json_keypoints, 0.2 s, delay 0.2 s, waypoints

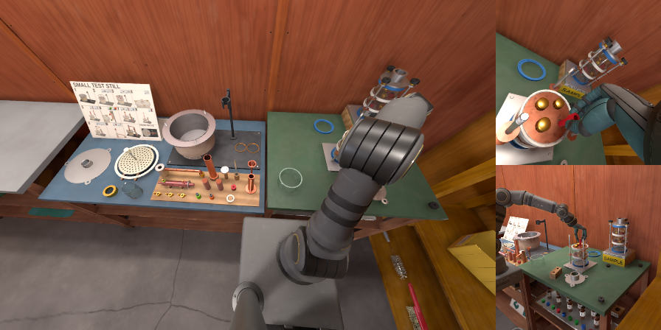R 489 -287 196, 0 0 -100, 85 -53 0, 10, tips 13 24 104, 17 46 105, 3 46 106. Base. Camera 9 163 667, 54 3 -84, 6 -100 0
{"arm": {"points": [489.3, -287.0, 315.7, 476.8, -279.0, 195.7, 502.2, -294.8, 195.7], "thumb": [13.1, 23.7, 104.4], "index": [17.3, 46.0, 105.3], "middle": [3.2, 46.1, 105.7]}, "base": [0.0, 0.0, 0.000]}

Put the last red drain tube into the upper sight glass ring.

{"arm": {"points": [495.5, -292.4, 290.7, 486.3, -286.3, 170.8, 503.3, -296.9, 170.6], "thumb": [13.0, 32.2, 102.5], "index": [17.1, 41.9, 103.5], "middle": [4.0, 42.7, 104.5]}, "base": [0.0, 0.9, 0.000]}
